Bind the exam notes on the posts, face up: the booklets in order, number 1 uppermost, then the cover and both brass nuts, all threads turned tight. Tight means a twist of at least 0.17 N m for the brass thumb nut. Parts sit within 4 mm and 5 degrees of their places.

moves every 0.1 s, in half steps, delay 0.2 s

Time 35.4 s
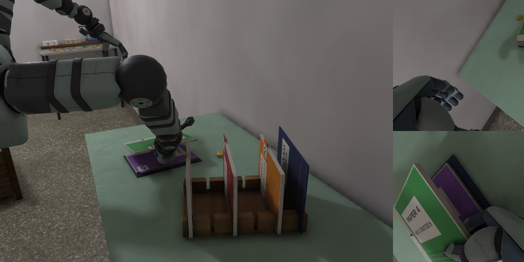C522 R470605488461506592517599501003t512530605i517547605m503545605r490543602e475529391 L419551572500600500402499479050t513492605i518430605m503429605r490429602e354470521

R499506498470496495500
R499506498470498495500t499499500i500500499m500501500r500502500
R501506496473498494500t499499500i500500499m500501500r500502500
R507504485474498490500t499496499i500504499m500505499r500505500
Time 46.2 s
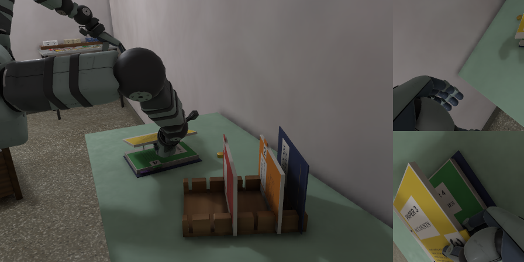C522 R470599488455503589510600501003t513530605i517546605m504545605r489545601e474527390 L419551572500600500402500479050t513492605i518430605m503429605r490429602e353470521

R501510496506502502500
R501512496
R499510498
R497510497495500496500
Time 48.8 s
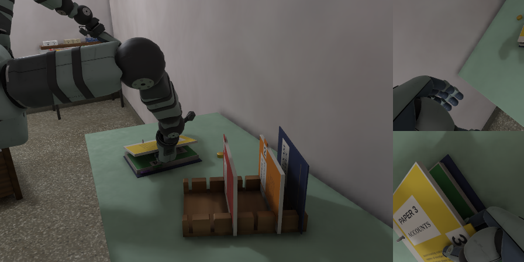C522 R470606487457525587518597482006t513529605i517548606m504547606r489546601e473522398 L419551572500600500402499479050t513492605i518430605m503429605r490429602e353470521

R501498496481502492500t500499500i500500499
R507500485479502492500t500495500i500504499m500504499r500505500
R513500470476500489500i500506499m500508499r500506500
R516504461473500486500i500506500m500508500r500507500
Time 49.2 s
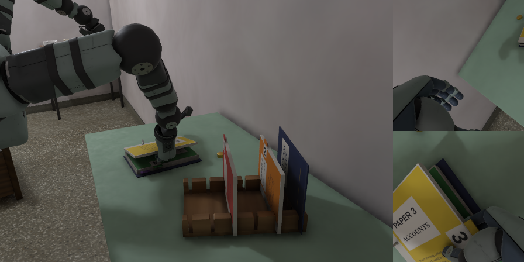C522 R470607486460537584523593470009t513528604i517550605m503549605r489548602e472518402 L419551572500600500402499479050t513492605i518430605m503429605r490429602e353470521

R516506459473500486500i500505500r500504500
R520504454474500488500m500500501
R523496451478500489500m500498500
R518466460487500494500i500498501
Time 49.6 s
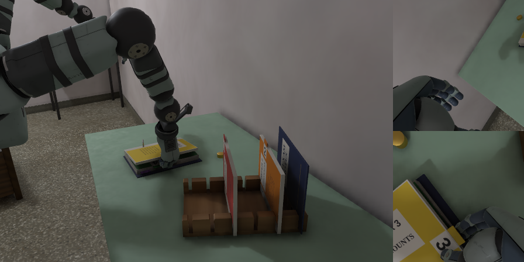C522 R475609477465559573532581450021t513524604i517558605m503557605r489556602e469510407 L419551572500600500402500479050t513492605i518430605m503429605r490429602e354470521

R516434469495498496500i500497501
R527416473497490491500r500499500
R541410475498484485500
R554416472498478480500
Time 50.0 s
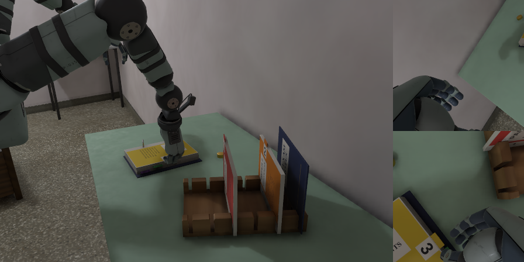C522 R480597469467566568538575446019t513524604i517555606m503555605r489556602e465499402 L419551572500600500402499479050t513492605i518430605m503429605r490429602e354470521

R563422471497474476500
R567428466495472475500
R563436463495474475500
R564442461493474475500
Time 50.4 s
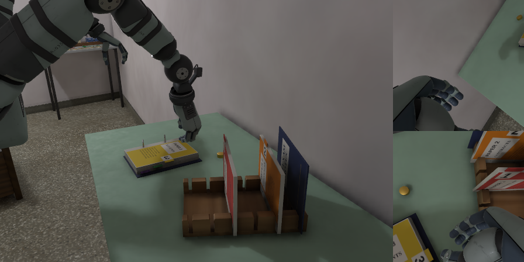C522 R492581464467572561557567452018t513524604i517555606m503555605r489555602e460491398 L419551572500600500402499479050t513492605i518430605m503429605r490429602e354470521

R563450458490474476500
R561458458490474476500
R559466455490474476500
R558474453488474478500
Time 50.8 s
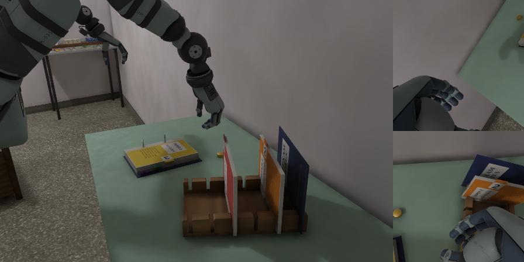C522 R506569454470581549577552462018t513524604i517555606m503555605r489555602e455484396 L419551572500600500402500479050t513492605i518430605m503429605r490429602e354470521

R556482452486476477500
R555492450484476476500
R553500447482476478500
R552506447481476480500
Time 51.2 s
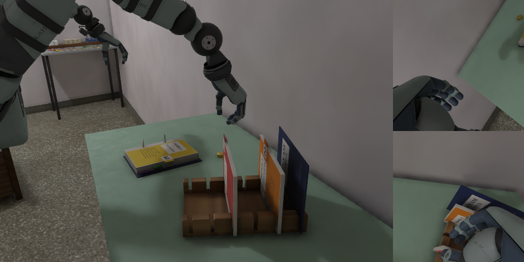C522 R519565444477591535591534474018t513524604i517555606m503555605r489555602e453483396 L419551572500600500402500479050t513492605i518430605m503429605r490429602e354470521

R550510446481476480500
R548514443479478479500
R548518443479478479500
R548518443479478479500
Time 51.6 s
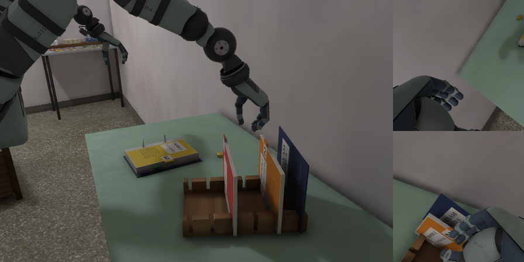C522 R531567431487598518598516488018t513524604i517555606m503555605r489555602e455484396 L419551572500600500402499479050t513492605i518430605m503429605r490429602e354470521

R543518446480480482500
R525512466487488488500
hold
hold
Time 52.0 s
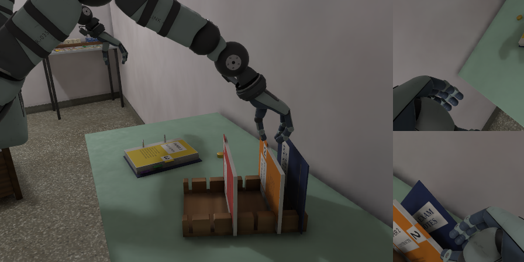C522 R542571419500600500600500502018t513524604i517555606m503555605r489555602e458488396 L419551572499600500402499479050t513492605i518430605m503429605r490429602e354470521

hold
R498498499
hold
R499486498
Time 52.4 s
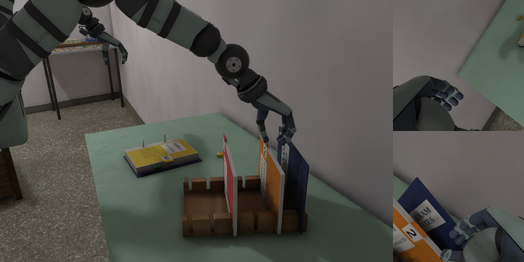C522 R542571419500600500600500502018t513524604i517555606m503555605r489555602e458488396 L419551572500600500402500479050t513492605i518430605m503429605r490429602e353470521

R497460497
hold
R496512499
R499538498
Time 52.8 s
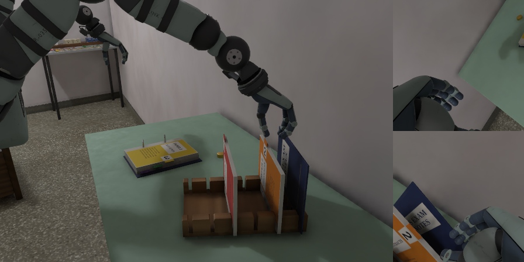C522 R542566419500600500600500502018t513524604i517555606m503555605r489555602e457486396 L419551572499600500402499479050t513492605i518430605m503429605r490429602e354470521

R501524498
hold
hold
hold
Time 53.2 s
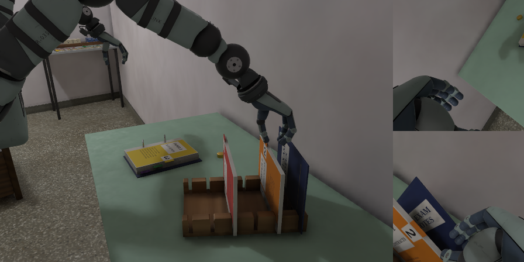C522 R542571418500600500600500502018t513524604i517555606m503555605r489555602e458488396 L419551572499600500402499479050t513492605i518430605m503429605r490429602e354470521

hold
R499522498
R499544498
R498556499
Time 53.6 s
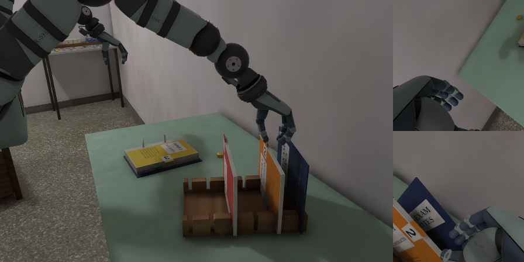C522 R542573418500600500600500502018t513524604i517555606m503555605r489555602e459489396 L419551572500600500402500479050t513492605i518430605m503429605r490429602e354470521

R498560499
R497560497
R499556498
R498534499
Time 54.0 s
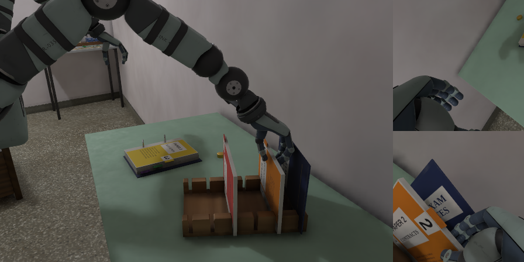C522 R542584419500600500600500502018t513524604i517555606m503555605r489555602e462493397 L419551572500600500402499479050t513492605i518430605m503429605r490429602e354470521

hold
hold
hold
hold
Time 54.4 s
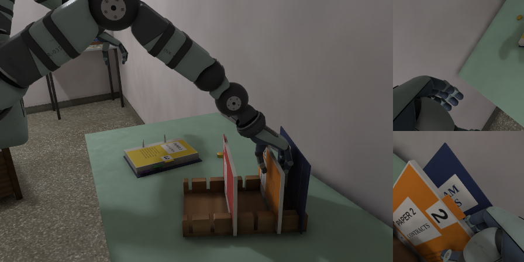C522 R542590419500600500600500502018t513524604i517555606m503555605r489555602e465498398 L419551572499600500402499479050t513492605i518430605m503429605r490429602e353470521

hold
Rt500503500i500495500m500497500r500497500
Rt500504500i500494500m500495500r500496500
Rt500504500i500493499r500496500
Rt500504500i500493499m500495500r500496500
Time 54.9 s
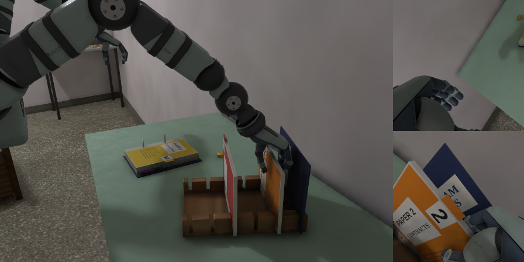C522 R542590419500600500600500502013t513526604i517551606m503552605r489552602e464498398 L419551572500600500402499479050t513492605i518430605m503429605r490429602e354470521

Rt500504500i500494500m500495500r500496500
Rt500504500i500497500m500495500r500495500
Rt500499500i500501500m500495500r500495500
Rt500503499i500497499m500499500r500495500
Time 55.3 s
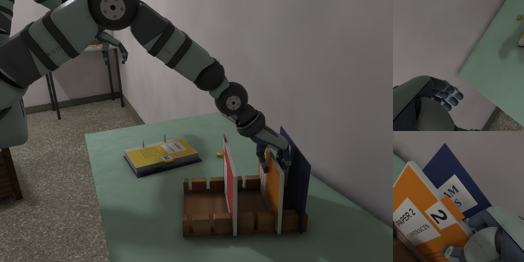C522 R542590419500600500600500502005t513528605i518546606m503547605r489547602e464498398 L419551572500600500402499479050t513492605i518430605m503429605r490429602e354470521

R499500498t501509497i500493498m500499499r500494500
Rt501516495i499490497m500498498r501498499
Rt502519493i499490496m500497497r501497499
Rm500497498r501496498
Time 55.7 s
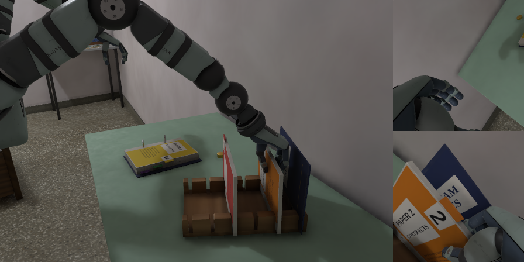C522 R542590419500600500600500502004t513528605i517544606m503545605r489545603e465498398 L419551572500600500402499479050t513492605i518430605m503429605r490429602e354470521

R499480498r501497499
R499448498t501517494e486476490
R499418504r501496498
R497402511500502500500
R497398524
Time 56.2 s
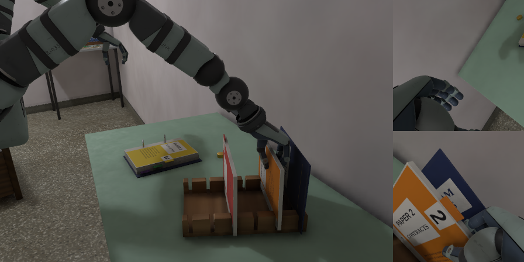C522 R542583418500600500600500502003t513529605i517545606m503545604r490545603e461492396 L419551572499600500402499479050t513492605i518430605m503429605r490429602e353470521

R498396535i499489495m500498499r500499499
R499398539
R498396541
R491402545503502505500
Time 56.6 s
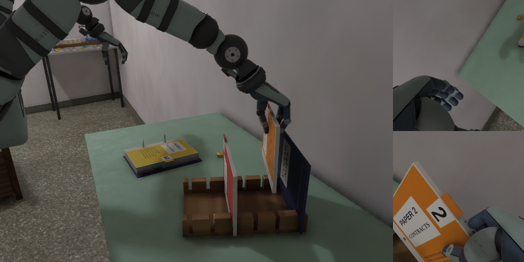C522 R542564423500600500600500502003t513529605i517545606m503545604r490543602e456486399 L419551572500600500402500479050t513492605i518430605m503429605r490429602e353470521

R478414552509504511500
R466438552514508517500
R456470549518512524500
R453492546521516527500
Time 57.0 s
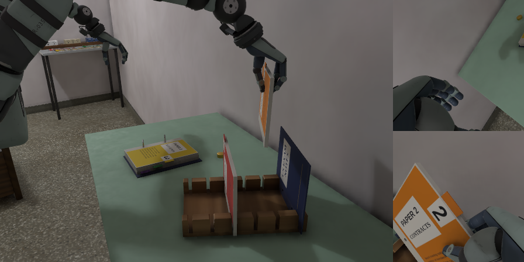C522 R539543434496600503600504500003t513530604i516546606m503545604r490544602e450481404 L419551572500600500402499479050t513492605i518430605m503429605r490429602e354470521

R451502544521516527500
R448506541521516527500
R442510539521516529500
R440512539519516529500
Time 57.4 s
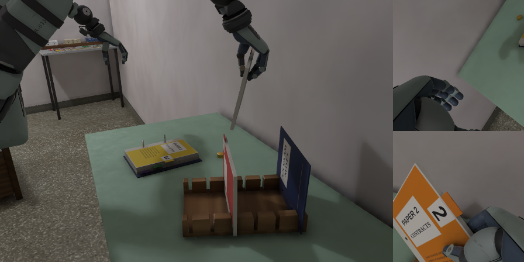C522 R528540447476595521596526491003t513530604i516546606m503545604r490544602e450481405 L419551572499600500402499479050t513492605i518430605m503429605r490429602e354470521

R439514536517516528500
R437516535517518528500
R436522533517520528500
R436528531517520528500t499516494i501487495m501498500r499500500
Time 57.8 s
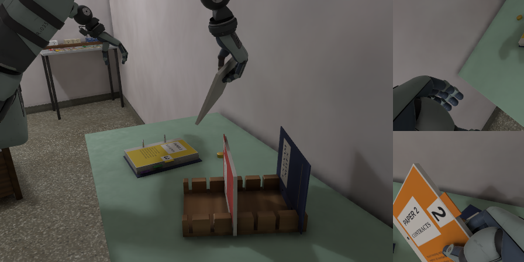C522 R514543457460584538586548484003t513530604i516546606m503545604r490543602e451481401 L419551572500600500402499479050t513492605i518430605m503429605r490429602e353470521

R437534529515520527500
R438540527515520527500
R440546526515520527500
R443556523513522527500t500516494i498489496r501497499
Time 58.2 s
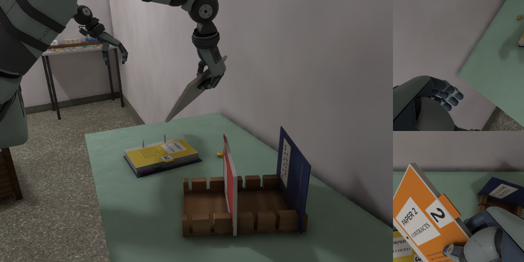C522 R500550465451568554571567479003t513530604i518545606m504546605r489545602e455484393 L419551572500600500402500479050t513492605i518430605m503429605r490429602e354470521

R446566519513524527500
R450574514513524525500
R455580512512522524500
R457584510510522524500
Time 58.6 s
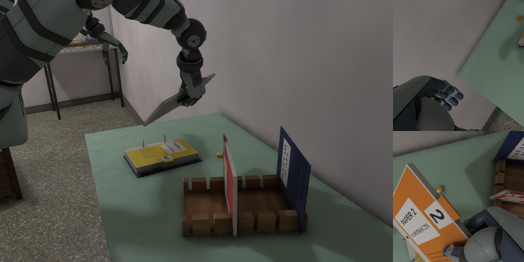C522 R489561470450554568554581476003t513530604i517546606m504546605r489544602e460490388 L419551572500600500402499479050t513492605i518430605m503429605r490429602e354470521

R462584509510522522500i500488495
R466582509508520521500
R467580507508520521500
R474560503506516514500
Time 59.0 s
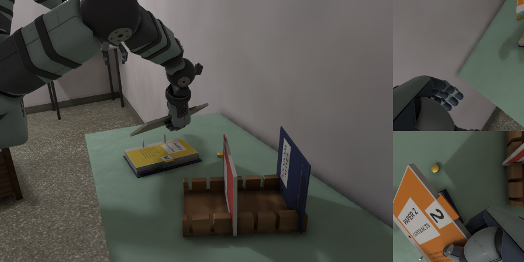C522 R479581474455538581532591475003t513530605i517545606m504546605r489544602e469506384 L419551572500600500402499479050t513492605i518430605m503429605r490429602e354470521

R488526498
R496504499502500501500
hold
hold
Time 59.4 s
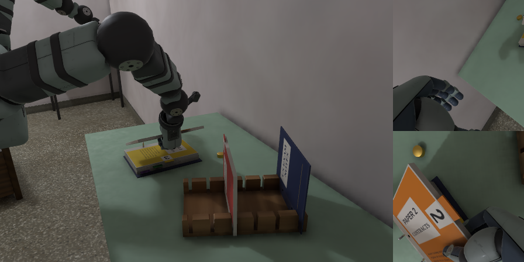C522 R476592475459531586522595476003t513530605i517545606m504546605r489544602e471513384 L419551572499600500402499479050t513492605i518430605m503429605r490429602e353470521

R490508518513504506500
R480520538526506510500
R477528541528506511500
R478526537524504509500
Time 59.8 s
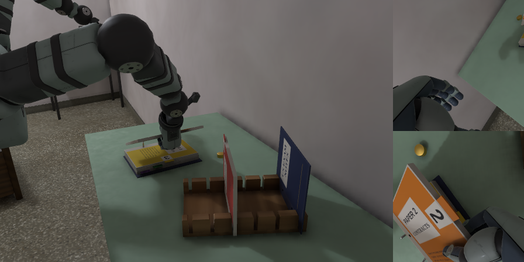C522 R474593479460524588519597482003t513530605i517545606m504546605r489544602e473518384 L419551572500600500402500479050t513492605i518430605m503429605r490429602e354470521

R481522528517502507500
R488518519
R493510508
R496502501502500501500
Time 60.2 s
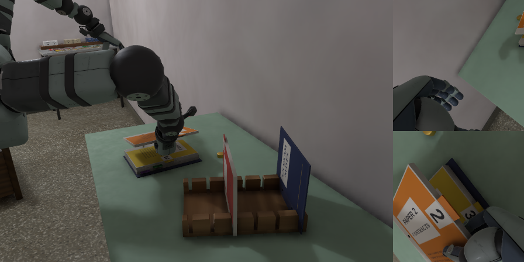C522 R470598486461508592512599497003t513530605i517545606m504546605r489544602e474527387 L419551572499600500402499479050t513492605i518430605m503429605r490429602e354470521

hold
R499498498
R499500498
R499504498
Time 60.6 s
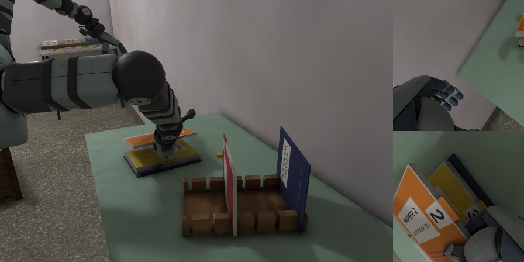C522 R470599487461507592512599497003t513530605i517545606m504546605r489544602e474528387 L419551572500600500402499479050t513492605i518430605m503429605r490429602e353470521

R499510498498500499500
R499512498494500498500
R499510498490500497500
R498504499487500494500
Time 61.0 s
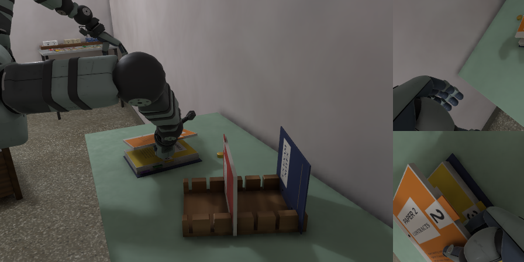C522 R470601487461509592512599496003t513530605i517545606m504546605r489544602e475529388 L419551572500600500402499479050t513492605i518430605m503429605r490429602e354470521

R498504499484500491500
R499502498482500490500
R499502498482500490500
R499504498482500490500
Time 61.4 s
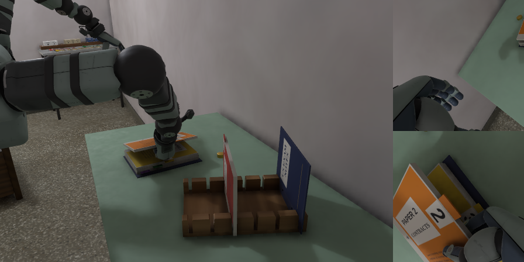C522 R470603487462520590517597485003t513530604i517545606m504546605r489544602e474524393 L419551572500600500402499479050t513492605i518430605m503429605r490429602e354470521

R499504498481500492500
R499500498489500495500
hold
R499498496
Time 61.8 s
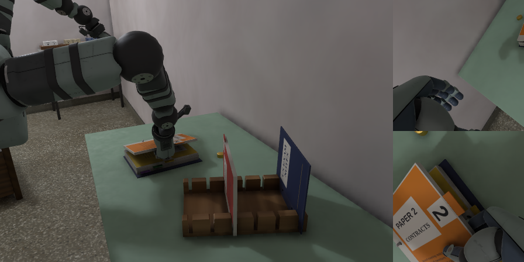C522 R470605487463533587523594474003t513530604i517546606m504546606r489545602e473520398 L419551572500600500402499479050t513492605i518430605m503429605r490429602e354470521

R499498496500500500500
Rt500511496i500490496m500498499r500498499
R499498498498498499500t500504499i500497499m500499500r500499500
R499498498496498501500t500499500i500501500m500501500r500501500
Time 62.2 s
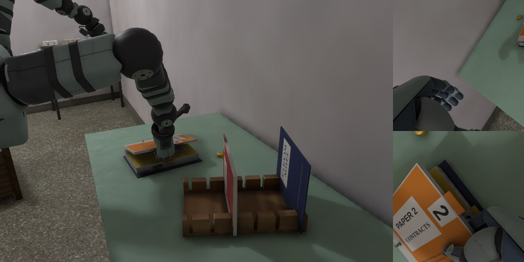C522 R470605487464535586524593472003t513530604i517546606m504546606r489544602e473520399 L419551572500600500402499479050t513492605i518430605m503429605r490429602e353470521

R499498498494498500500
R499498498494498500500t500499500m500501500r500501500
R501498498496498501500t500499500i500500499m500501500r500501500
R502498494494498500500t500497500i499502500m500503500r500503499
